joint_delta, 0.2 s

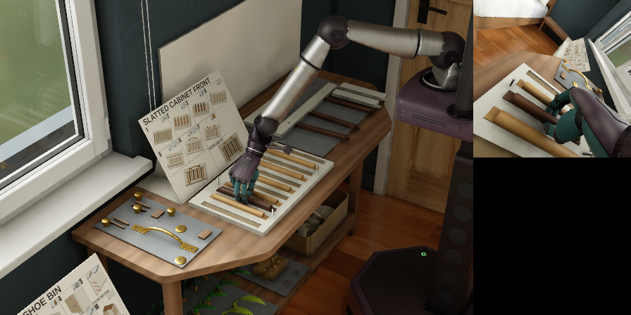R joints -35 79 10 65 -115 -22 66, 471 484 31, 4 3 -100, 1 100 3, 16, tips 15 31 124, 24 61 125, 6 62 125, -10 43 56, -22 42 50. Torso joints 795. Base. Camera -543 1997 1382, 47 -69 -55, -83 -56 -1

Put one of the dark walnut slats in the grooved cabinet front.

R499489499511505505504485t501509498i499496499m500496499r500499500l501499501 B500500500
